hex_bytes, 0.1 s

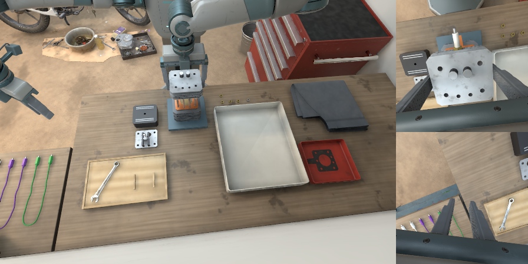R -513 586 355, 0 100 0, 91 0 -41, 33. L -35 593 489, 0 100 -1, 99 0 11, 120. Base. Camera 813, 2 90 44, 100 -2 0

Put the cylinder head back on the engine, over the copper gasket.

7FD802802800800800BDB800800800800800800340800800800
